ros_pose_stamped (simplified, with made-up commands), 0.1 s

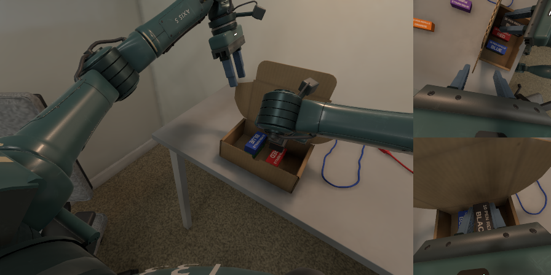R 540 26 105, 73 -11 -67, -14 -99 1, 33. L 591 190 201, 3 -36 -93, -100 1 -3, 54. Base. Camera 105 38 413, 67 34 -65, 46 -89 0
right_pose: {position: {x: 0.5404, y: 0.0258, z: 0.1048}, orientation: {x: 0.912, y: -0.063, z: 0.405, w: 0.033}}
right_gripper: {position: 0.0330}
left_pose: {position: {x: 0.5915, y: 0.1904, z: 0.2011}, orientation: {x: 0.691, y: -0.700, z: 0.139, w: 0.118}}
left_gripper: {position: 0.0538}
base: {forward: 0.0000, left: 0.0000, turn_left: 0.000}

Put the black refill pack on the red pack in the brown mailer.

right_pose: {position: {x: 0.5404, y: 0.0255, z: 0.1050}, orientation: {x: 0.911, y: -0.062, z: 0.406, w: 0.032}}
right_gripper: {position: 0.0302}
left_pose: {position: {x: 0.6133, y: 0.1972, z: 0.2017}, orientation: {x: 0.650, y: -0.742, z: 0.110, w: 0.119}}
base: {forward: 0.0001, left: 0.0000, turn_left: 0.000}
